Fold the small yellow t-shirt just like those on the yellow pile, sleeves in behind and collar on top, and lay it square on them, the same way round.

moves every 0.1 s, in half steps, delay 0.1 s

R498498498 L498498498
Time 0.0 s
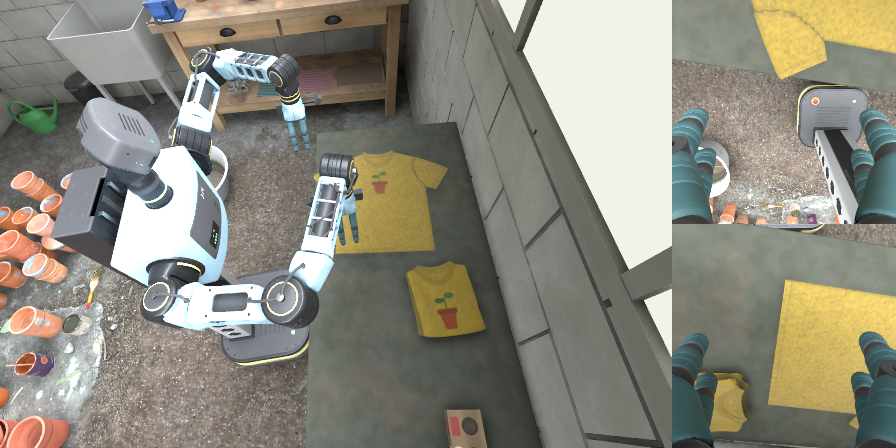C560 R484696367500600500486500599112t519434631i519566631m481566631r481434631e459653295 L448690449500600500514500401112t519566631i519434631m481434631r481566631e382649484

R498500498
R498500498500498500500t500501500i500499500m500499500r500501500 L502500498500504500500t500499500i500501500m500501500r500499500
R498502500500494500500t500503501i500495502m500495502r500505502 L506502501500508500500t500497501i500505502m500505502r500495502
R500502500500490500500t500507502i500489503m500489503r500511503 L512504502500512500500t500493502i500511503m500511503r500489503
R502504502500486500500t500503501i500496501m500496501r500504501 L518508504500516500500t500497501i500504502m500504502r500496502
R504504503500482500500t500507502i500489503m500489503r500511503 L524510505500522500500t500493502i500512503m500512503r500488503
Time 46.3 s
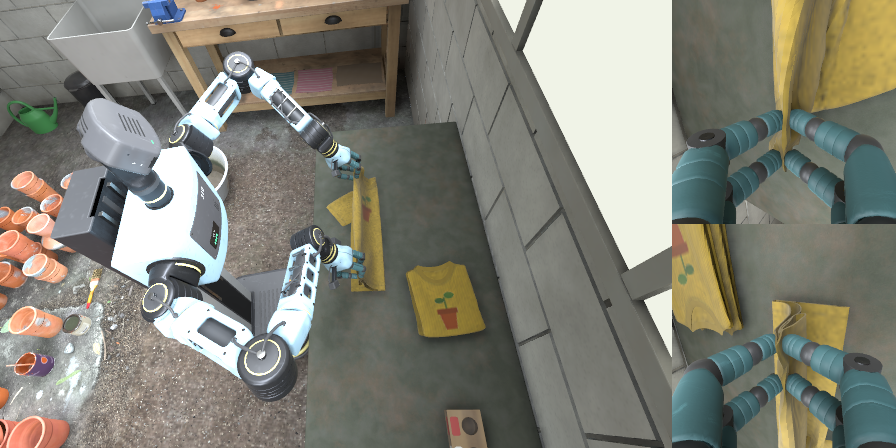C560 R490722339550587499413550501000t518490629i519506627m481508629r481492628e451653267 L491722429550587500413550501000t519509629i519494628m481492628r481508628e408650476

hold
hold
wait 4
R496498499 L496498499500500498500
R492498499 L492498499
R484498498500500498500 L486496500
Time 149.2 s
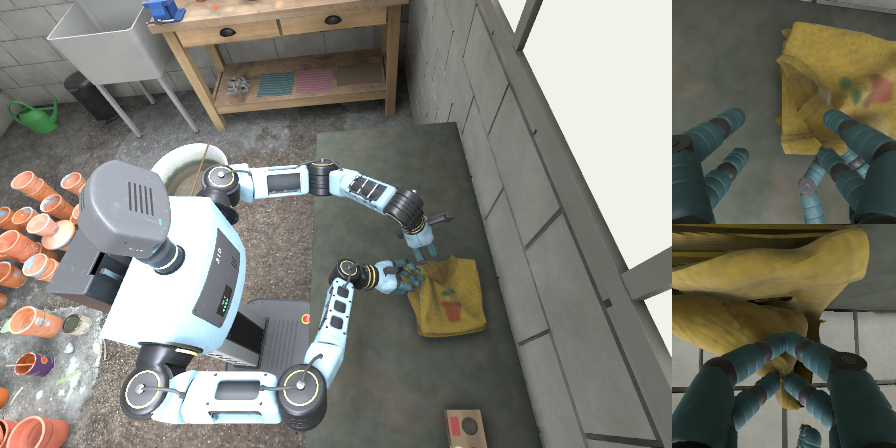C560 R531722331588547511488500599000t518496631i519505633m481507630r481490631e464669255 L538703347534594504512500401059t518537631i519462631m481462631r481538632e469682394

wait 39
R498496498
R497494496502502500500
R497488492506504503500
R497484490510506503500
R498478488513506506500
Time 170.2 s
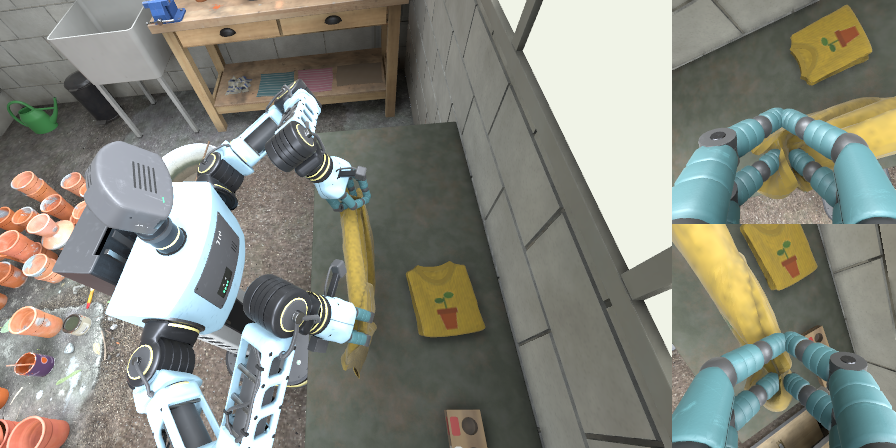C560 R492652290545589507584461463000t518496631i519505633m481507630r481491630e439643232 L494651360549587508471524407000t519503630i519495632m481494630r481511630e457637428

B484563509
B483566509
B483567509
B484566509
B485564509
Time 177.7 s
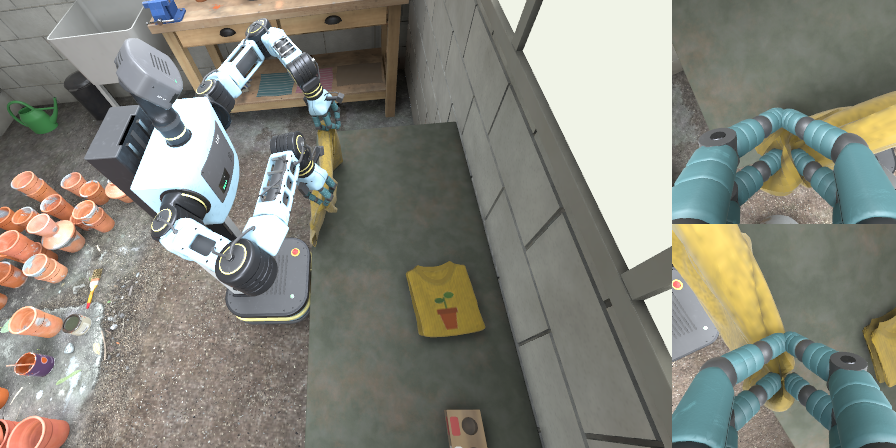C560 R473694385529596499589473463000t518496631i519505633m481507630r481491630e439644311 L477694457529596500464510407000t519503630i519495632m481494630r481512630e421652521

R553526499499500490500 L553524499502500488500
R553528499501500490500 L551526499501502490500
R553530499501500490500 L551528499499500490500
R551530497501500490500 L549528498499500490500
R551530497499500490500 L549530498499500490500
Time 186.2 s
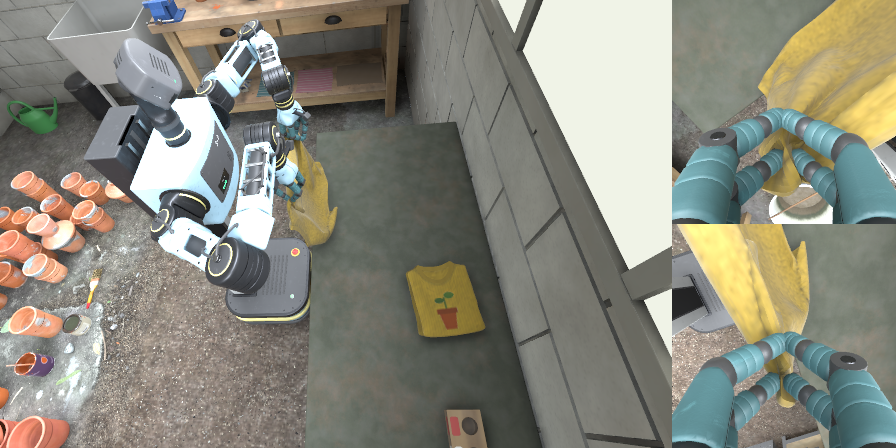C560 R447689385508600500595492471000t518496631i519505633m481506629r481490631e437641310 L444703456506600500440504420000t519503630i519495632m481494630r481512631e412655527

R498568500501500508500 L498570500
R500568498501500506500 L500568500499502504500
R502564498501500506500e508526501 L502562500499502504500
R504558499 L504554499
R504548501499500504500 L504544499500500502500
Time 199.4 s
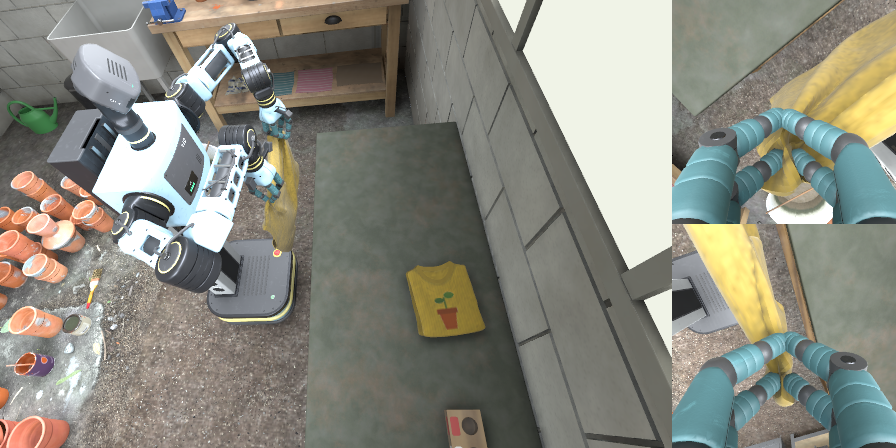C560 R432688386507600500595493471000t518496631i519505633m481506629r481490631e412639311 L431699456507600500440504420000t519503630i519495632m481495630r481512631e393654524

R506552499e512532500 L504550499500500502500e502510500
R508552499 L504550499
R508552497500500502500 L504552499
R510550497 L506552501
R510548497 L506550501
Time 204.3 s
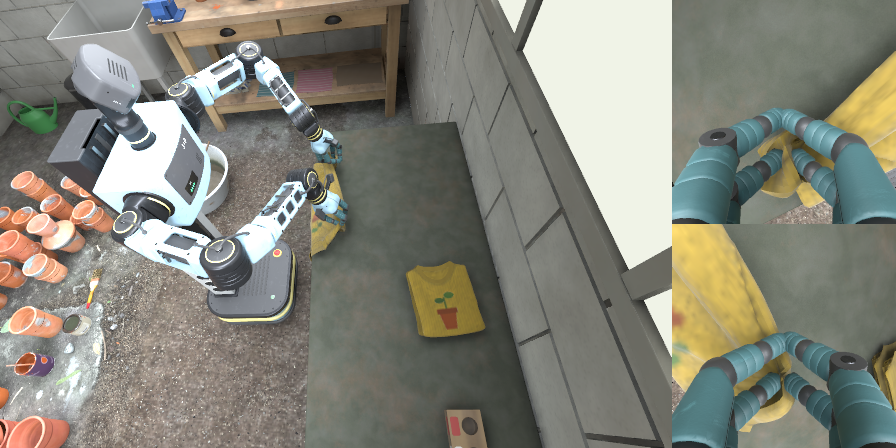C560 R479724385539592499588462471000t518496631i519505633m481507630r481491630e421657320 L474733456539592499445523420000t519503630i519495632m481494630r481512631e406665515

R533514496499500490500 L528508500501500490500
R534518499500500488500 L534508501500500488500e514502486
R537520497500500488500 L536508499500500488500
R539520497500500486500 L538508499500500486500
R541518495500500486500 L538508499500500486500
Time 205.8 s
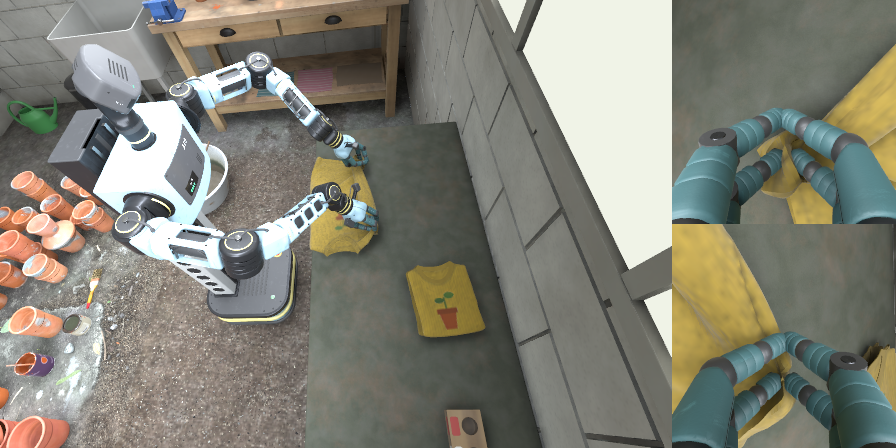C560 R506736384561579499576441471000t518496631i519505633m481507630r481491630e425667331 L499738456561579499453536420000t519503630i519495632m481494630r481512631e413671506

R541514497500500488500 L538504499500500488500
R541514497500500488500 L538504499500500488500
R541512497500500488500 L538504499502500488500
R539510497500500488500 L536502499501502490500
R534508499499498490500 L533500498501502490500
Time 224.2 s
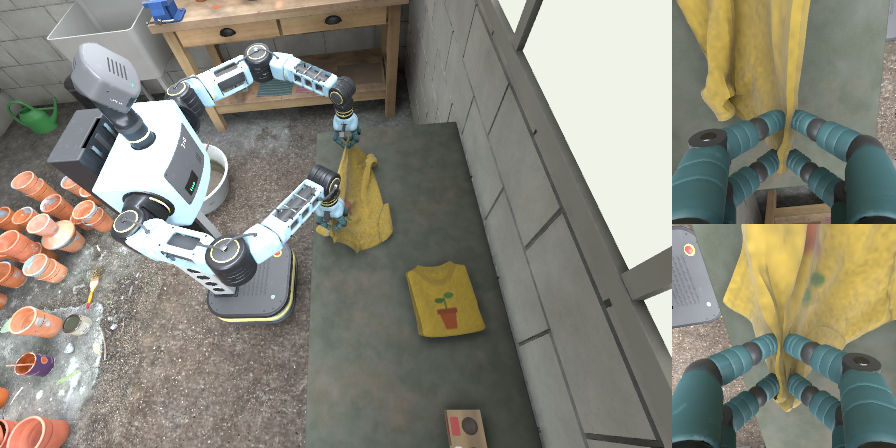C560 R473722380500600500599500485000t519490629i519506628m481508629r481491629e422659322 L486722465500600500401500515000t518511629i519494628m481492629r481508629e417659501

hold
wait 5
R498496500 L498496500
R498494500 L496492499
R498488500 L496486501
R496482499 L496480501
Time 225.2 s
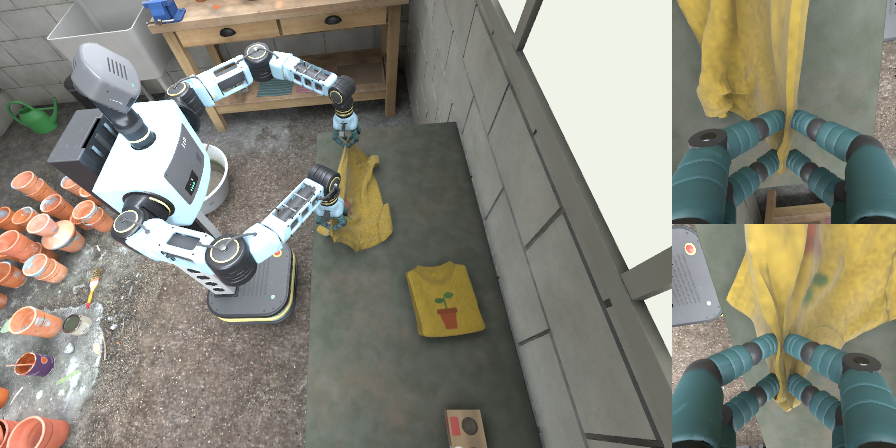C560 R473721380500600500599500485000t519490629i519506628m481508629r481491629e422659322 L485721466500600500401500515000t518511629i519494628m481492629r481508629e417659501

R496474499500500498500 L496472501500498498500
R496468499 L494464501
R496460499500498498500 L490458503
R494454501 L487452504500498500500
R492448501498498498500 L485446506500498498500
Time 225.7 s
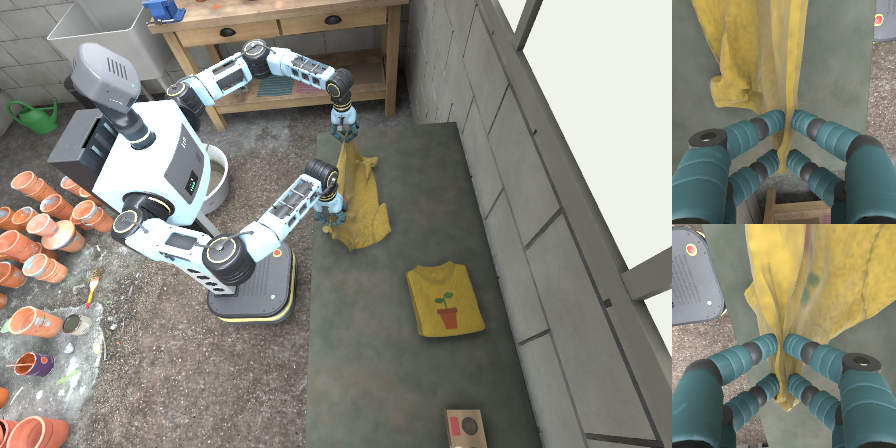C560 R472714380501600500599499486000t519490629i519506628m481508629r481491629e422656322 L484714466501600500401501514000t518511629i519494628m481492629r481508629e416656503

R490444503498498498500e496472501 L483440506500496498500
R488440502498498498500e496470501 L479436507e484472512
R485440504500498498500e494472499 L475434507500496498500
R483440504500498498500e494474499 L473436506
R481440504500496498500 L471438506499496496500
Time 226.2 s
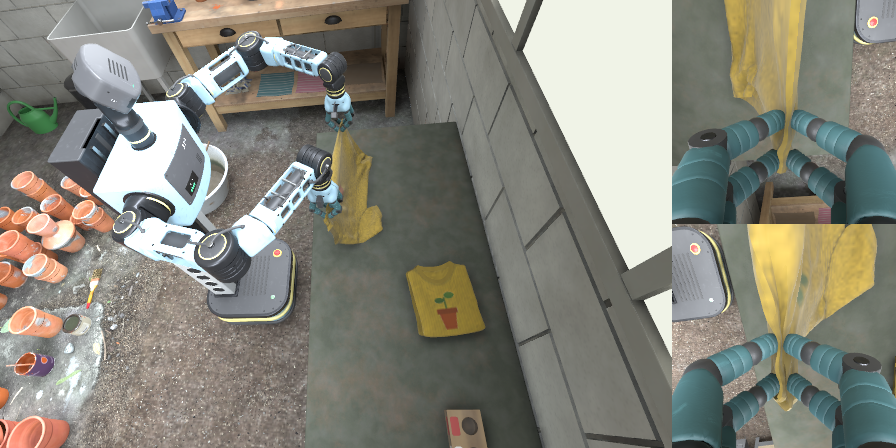C560 R470702381503600500599497488000t519490629i519506628m481508629r481491629e421650321 L480701468503600500401503512000t518511629i519494628m481492629r481508629e412650506

R481442504500496498500 L471440506
R479444505498496498500 L469442508
R479444505499498496500 L466446510500496498500
R477446505499498496500 L462448509501496496500
R473446504501496494500 L458446509501496494500
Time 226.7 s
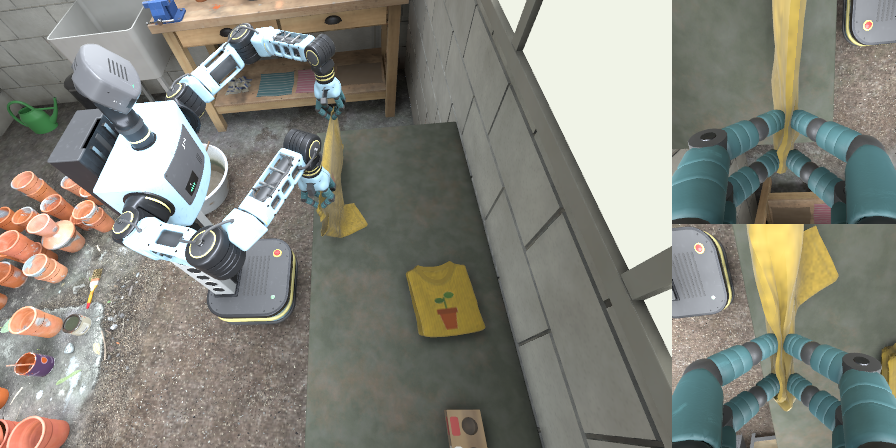C560 R466690382505600499599495490000t519490629i519506628m481508629r481491629e419645321 L474689470506600499401506509000t518511629i519494628m481492629r481508629e407647511

R467444506501496494500 L455446508501496494500
R461442507501496494500 L450446509499496494500
R457444508499496494500e487470494 L444446511499496494500
R452446510499496494500e486468496 L440450510499496496500
R450450509499494494500 L438454510501496496500
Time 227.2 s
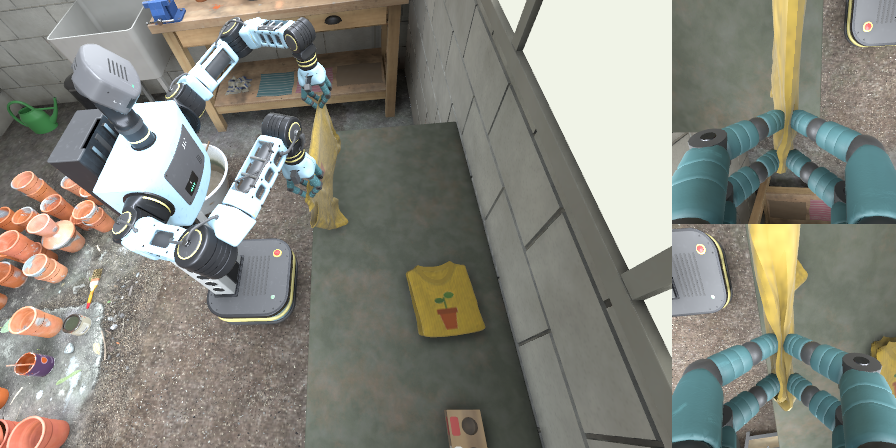C560 R459678384510599499599489493000t519490629i519507628m481509629r481491629e416639319 L463677472511599499401511507000t518511629i519494628m481492629r481508629e399645517

R447456507499496494500 L436462508501494496500
R445464507499496494500 L434468507501496494500
R445476507501496496500 L434478507499496494500
R445486507501496496500m500465473 L434486507501496496500e458504525
R443494506500496498500 L437494506e461506523
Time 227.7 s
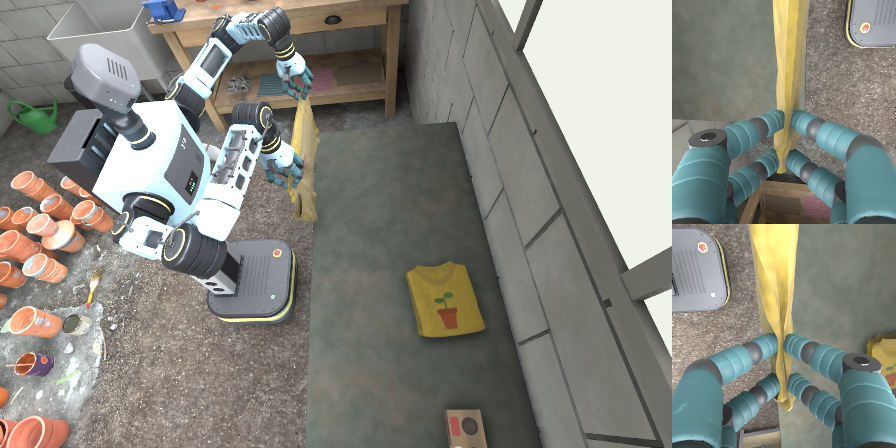C560 R447671386515599500599485496000t519490629i519507628m481509629r481491629e414635317 L450671474516599500401516503000t518511629i519494628m481492629r481508629e390646523

R443498504 L437498506500498500500e461508521
R441502502 L437502504
R443504502 L437504504500498502500
R445506503500498500500 L441506504
R451508502 L445508503500498502500
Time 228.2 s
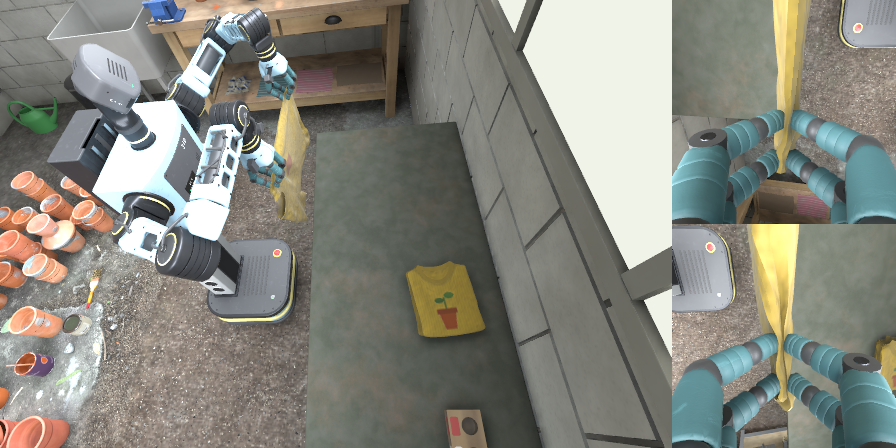C560 R435671387516599500599484498000t519490629i519507628m481509629r481491629e412634315 L437671475516599500401516502000t518511629i519494628m481492629r481508629e382648528

R458510500 L451510502
R462510501e495494495 L458510500
R468510500 L466510499
R472508500 L472508500
R480506499 L480506499
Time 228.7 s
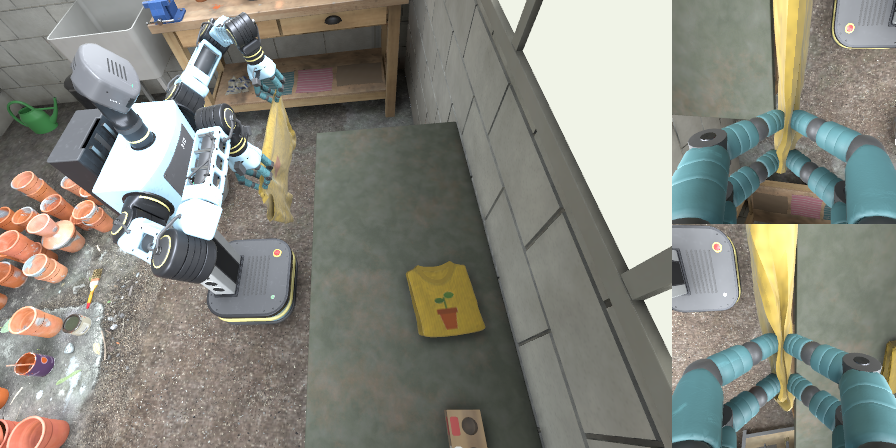C560 R428674388516599500599484498000t519490629i519507628m481509629r481491629e411633313 L428674476516599500401516502000t518511629i519494628m481492629r481508629e376651530

R486504498
L492502499
hold
hold
L498498498
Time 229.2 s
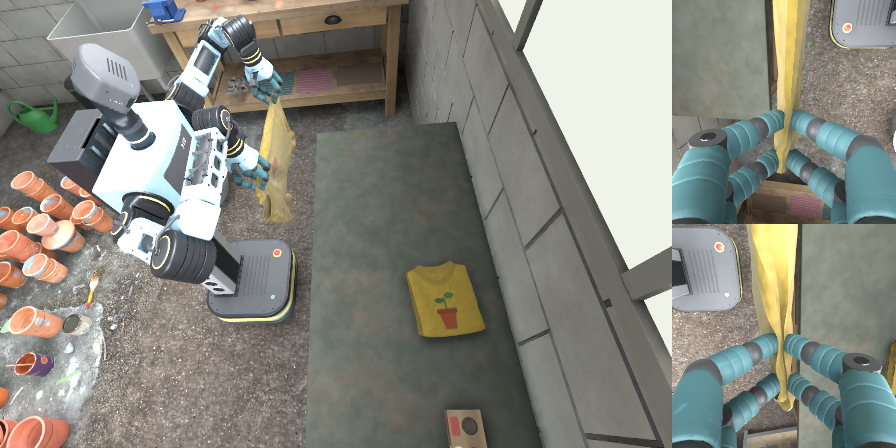C560 R426674388516599500599484498000t519490629i519507628m481509629r481491629e411633313 L427674476515599500401515502000t518511629i519494628m481492629r481508629e375652530

hold
hold
hold
hold
hold
hold
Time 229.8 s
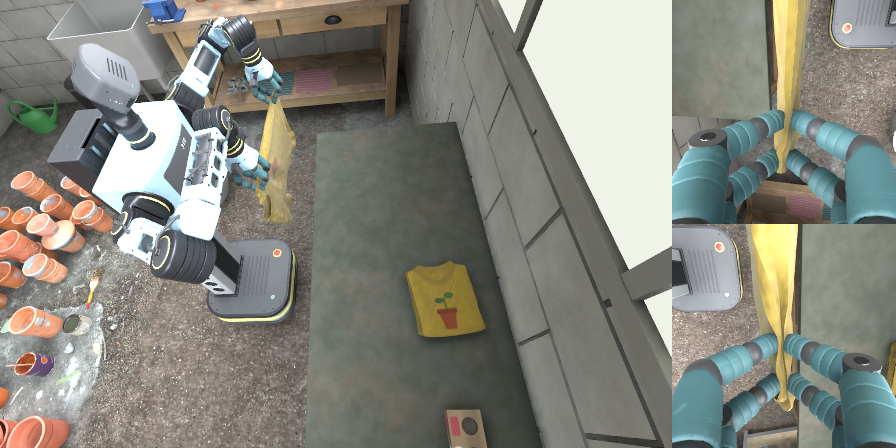C560 R426674388516599500599484498000t519490629i519507628m481509629r481491629e411633313 L427674476515599500401515502000t518511629i519494628m481492629r481508629e376652530

hold
R498500500
R498502500 L496502499
R498506498 L496506499
R498510498500498502500 L498508498
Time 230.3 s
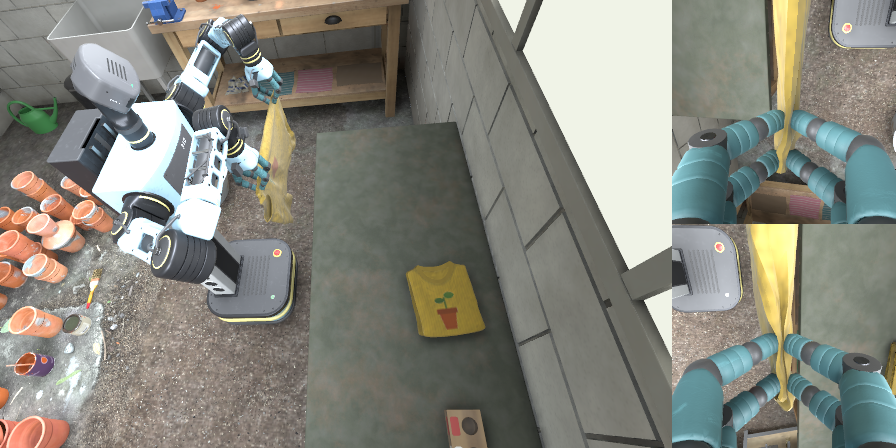C560 R426675388516599500599484498000t519490629i519507628m481509629r481491629e411634313 L427675476515599500401515502000t518511629i519494628m481492629r481508629e375652530

R498512498 L498512498500498502500
R498516498 L498516498
R498520498500500502500 L498520500
R496524497 L498522500500500502500
R496528497501500504500 L498526498
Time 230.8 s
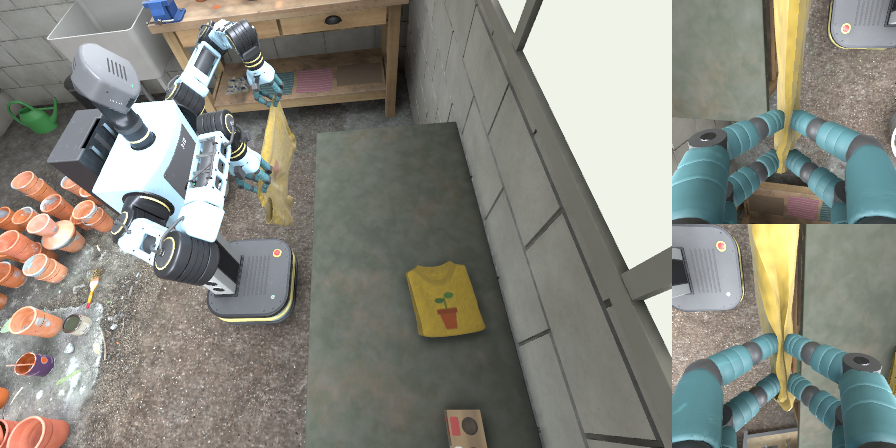C560 R426679388514599499599486499000t519490629i519507628m481509629r481491629e412635313 L427679476514599500401514501000t518511629i519494628m481492629r481508629e375653531

R498532498 L498530498501500504500
R498536498501500504500 L498536498501500504500
R500538498499500504500 L498540498499500504500
R498542498499500504500 L498542498499500504500
R500546498499500504500 L500546500499500504500
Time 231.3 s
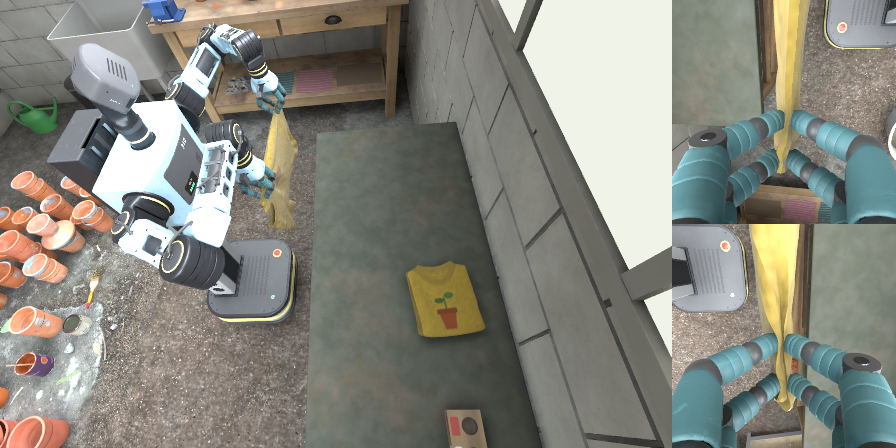C560 R426687388511599500599489499000t519490629i519507628m481509629r481491629e413639313 L427687476511599500401511501000t518511629i519494628m481492629r481508629e374655531

R500550498501500506500 L500550498501500506500
R500554498501500506500 L500552498501500506500
R500556498501500506500e506522499 L500554498
R500558498 L500556498499500504500
R502558498 L502558498
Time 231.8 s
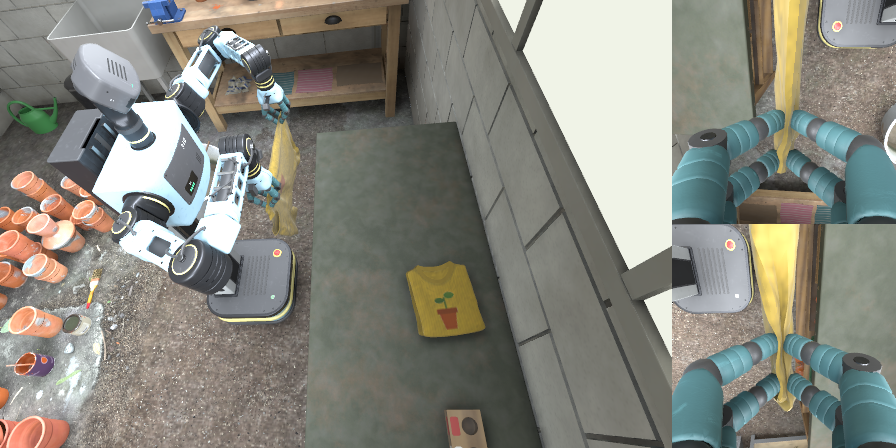C560 R427698388506600500600494499000t519490629i519506628m481508629r481491629e415644312 L428699476507600500400507501000t518511629i519494628m481492629r481508629e374658531

R504560497500500502500 L506560499500500502500
R508560497 L508560499500500502500
R512558498499500504500 L510558499500500502500
R514556498 L512554498500500502500
R516550498502500502500 L516550498500500502500
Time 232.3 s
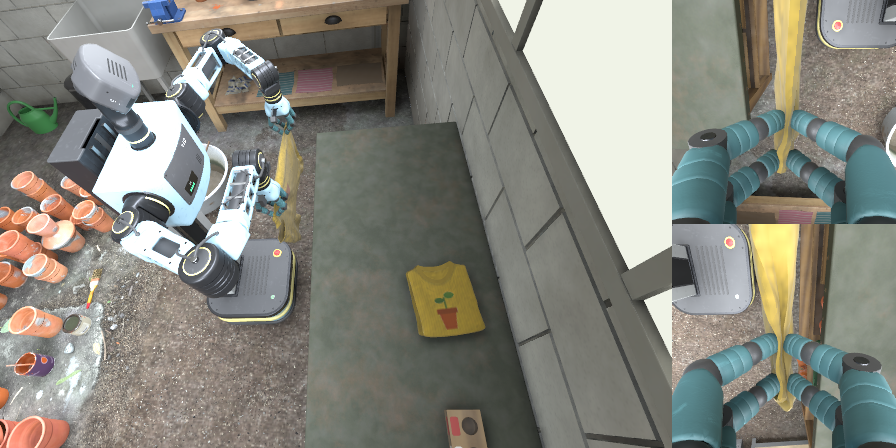C560 R429711388504600499600496499000t519490629i519506628m481508629r481491629e417651313 L430712476504600500400504501000t518511629i519494628m481492629r481508629e375660531

R516546498502500498500 L520544499500500500500
R523540497 L522538499501500496500
R531536498501500494500 L531534498501500494500e519498494
R539532497499500492500 L538530499501500492500e525494491
R547528498499500490500 L549528498499500492500
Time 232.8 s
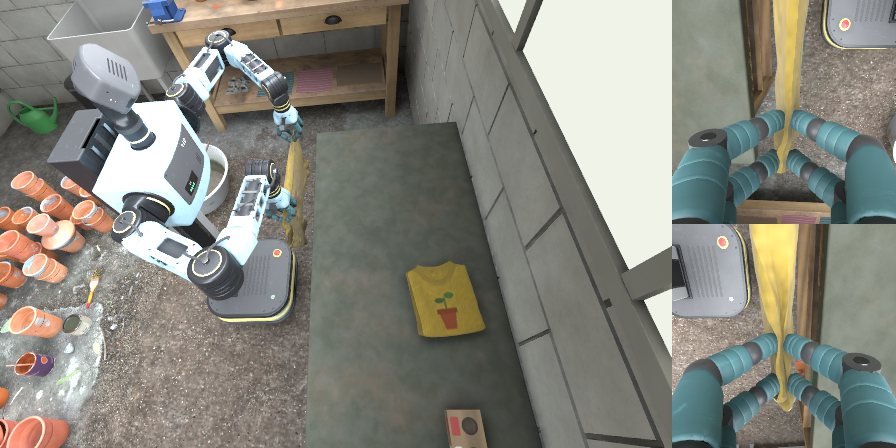C560 R435721388506600500600494498000t519490629i519506628m481508629r481491629e418655314 L436721476506600500400506501000t518511629i519494628m481492629r481508629e379660530

R553526497499500490500e507506511 L553526497499500490500
R555524497501500490500e506504513 L555524497499500490500
R553522497501500490500 L553522499501500490500
R551520497501500490500 L551520499501500490500
R551520497499498490500 L551518499499500490500
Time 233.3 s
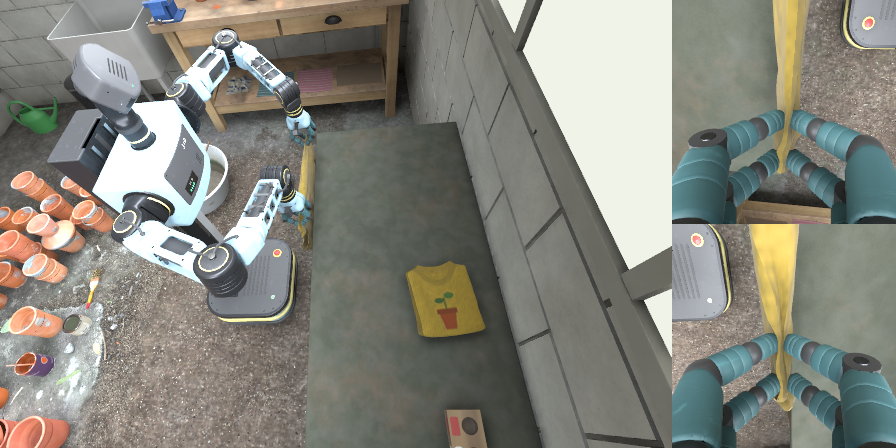C560 R447726388512599500599488498000t519490629i519507628m481509629r481491629e419657316 L448726476512599500401512501000t518511629i519494628m481492629r481508629e386660528

R551520497499500490500 L551518497499500490500
R553518499499500490500 L553518497500500488500
R553516499501500490500 L553516497500500488500
R553516499501498490500 L553516499500500488500
R553514497501500490500 L553514499499500490500
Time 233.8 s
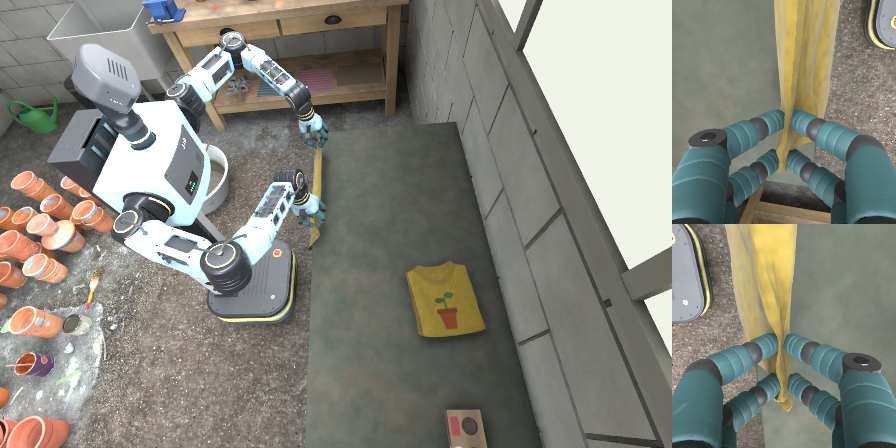C560 R459730388519598500598481499000t519490628i519507628m481509629r481491629e421659319 L460730476519598500402519501000t518511629i519494628m481492629r481508629e392661525

R553514497500500488500 L553512499499500490500e531500482
R553512497500500488500 L553512497499500490500e531498480
R553512497500500488500 L553510497501500490500
R553512497501500490500 L553510497502500488500
R553510497501500490500e508506519 L553508499502500488500
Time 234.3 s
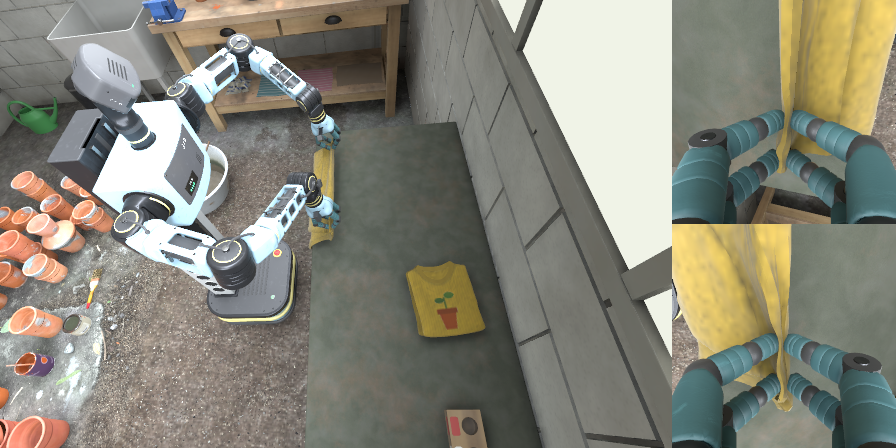C560 R471733387526597499597474499000t519490628i519507628m481509629r481492629e422662322 L472733475526597500403526501000t518511629i519494628m481492629r481508629e399661521

R553510497501500490500 L553510499500500488500
R553508499500500488500r500535474 L553508499499500490500
R551508499500500488500 L551508499499500490500
R549508498499500490500 L549506498499500490500
R545506498501500490500 L545506498499500490500
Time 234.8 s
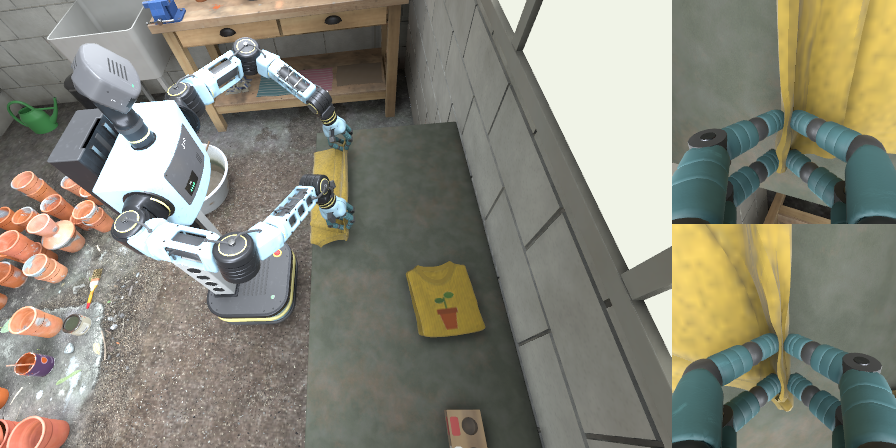C560 R483736387533595499595467499000t519490628i519507628m481509629r481492629e424663326 L484736475532595499405532501000t518511629i519494628m481492629r481508629e404663516

R541504497501500492500 L541506497501500490500
R537504497501500492500 L539504497501500492500
R535504497499500492500 L534502499501498492500
R531504498 L531502498
R527502498501500494500 L526502500499500494500m500535473
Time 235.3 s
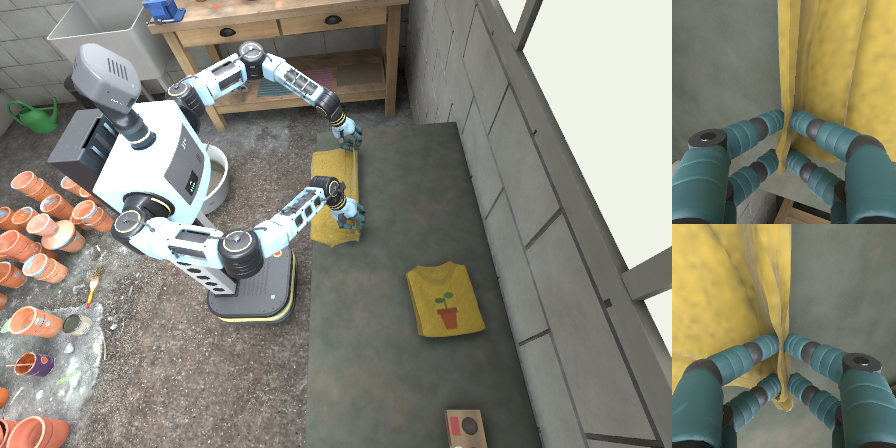C560 R492737387537593499593463499000t519490628i519507628m481509629r481492629e425665330 L493737475537593500407537501000t518511629i519494628m481492629r481508629e408665512

R522500499501498494500 L522500499
R518500498m500464473 L518500498501500494500
R514500498501500496500 L514498498
R510500497 L510500497501500496500
R506500497 L506498499
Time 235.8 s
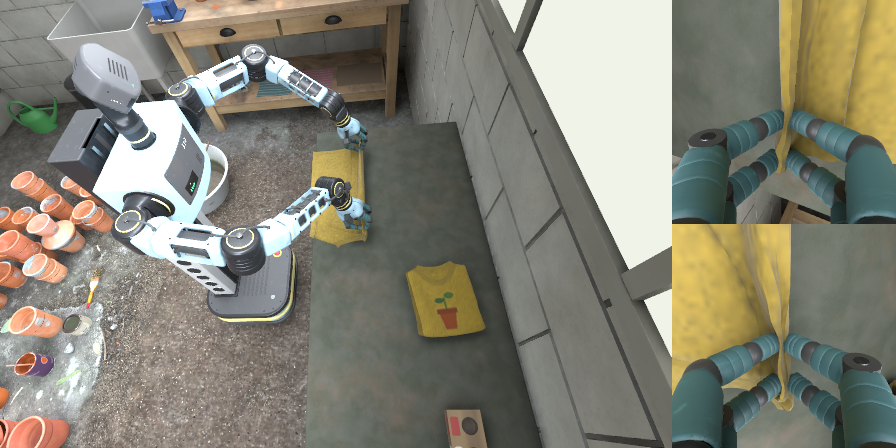C560 R497737387540592500592460499000t519490628i519507628m481509629r481492629e425667332 L497737475540592500408540501000t518511629i519494628m481492629r481508629e410666510

R504500499500500498500 L504498499
hold
hold
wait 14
B501500500
B507501500
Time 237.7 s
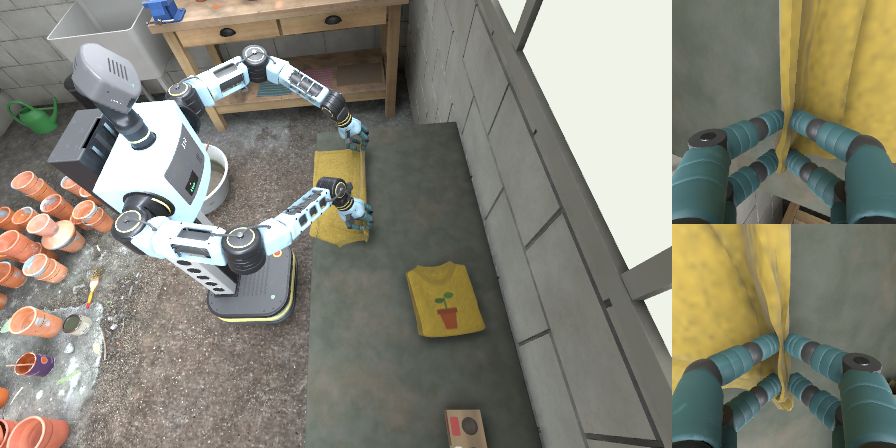C560 R497738387540591500591460499000t519490628i519507628m481509629r481492629e425667332 L498737475540591499409540501000t518511629i519494628m481492629r481508629e411666510

B518502500
B529503500
B538504500
B545505500
B549505500
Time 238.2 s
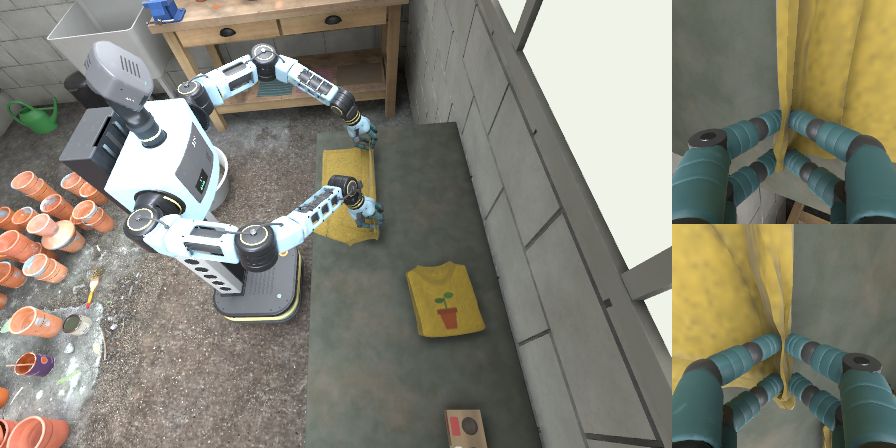C560 R511738388540592500592460499000t519490628i519507628m481509629r481492629e441667334 L512738476540592499408540501000t518511629i519494628m481492629r481508629e427666511

B549505500
B546505500
B541504499
B533504499
R494496497 B523503500
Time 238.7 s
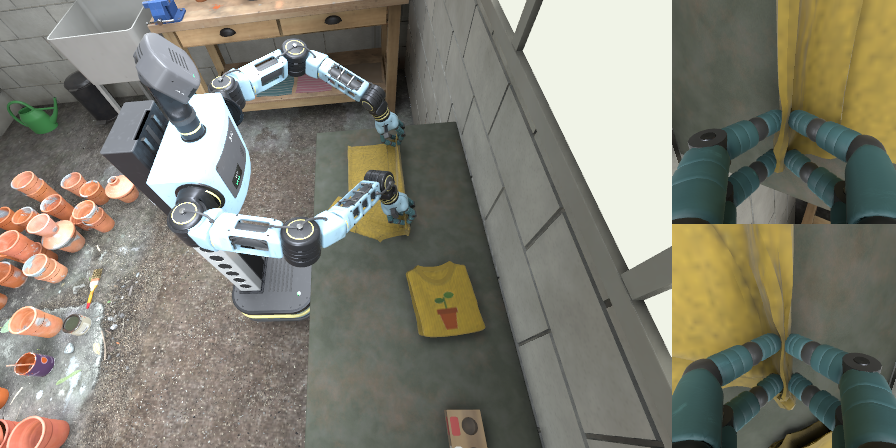C560 R535738391540592500592460499000t519490628i519507628m481509629r481492629e464667336 L536738478540592499408540501000t518511629i519494628m481492629r481508629e449666514

B512501500
hold
hold
hold
hold
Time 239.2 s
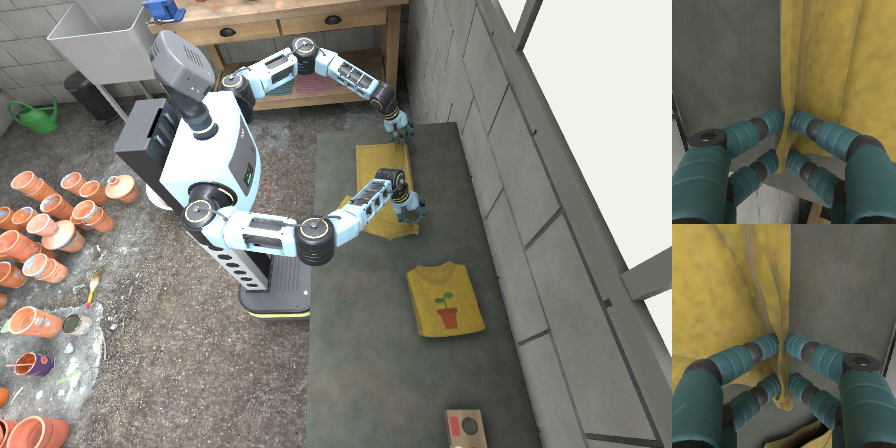C560 R539737391541591500591459498000t519490628i519507628m481509629r481492629e467667336 L540737479541591499409541501000t518511629i519494628m481492629r481508629e452666514

hold
hold
hold
hold
hold
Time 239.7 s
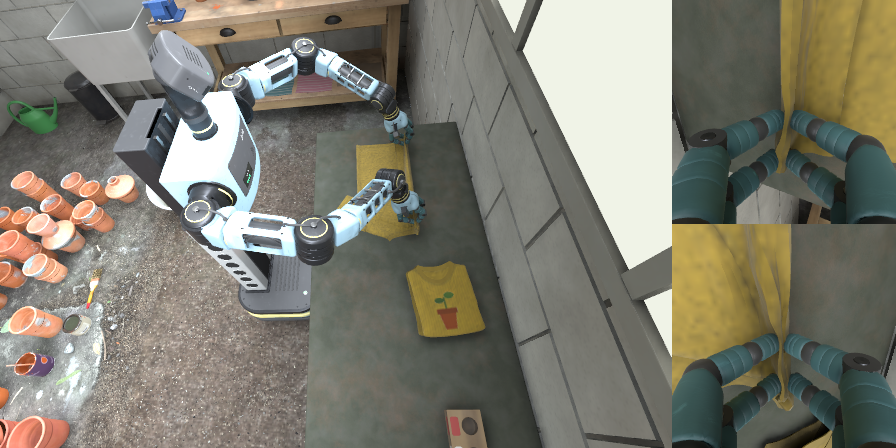C560 R539737391540592500591460499000t519490628i519507628m481509629r481492629e467667336 L540737479540591499409540501000t518511629i519494628m481492629r481508629e452666514

hold
R500500500
R502500498 L500500498
R504498499500498498500 L502500498500498498500
R508498497 L504500499500496498500
